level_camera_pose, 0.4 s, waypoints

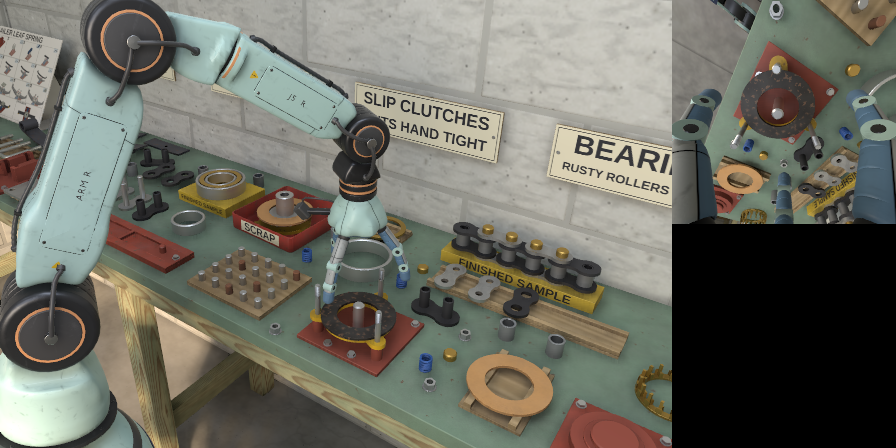R 37 576 854, 0 100 1, 57 -1 82, 142, tips 0 -82 146, 71 41 146, -71 41 146. Base. Camera 707, 0 49 87, 100 0 0
R509644464500600501557499582142t500500500i500500500m500500500 B500500500

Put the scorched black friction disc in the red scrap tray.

R511658461501600500558500581142
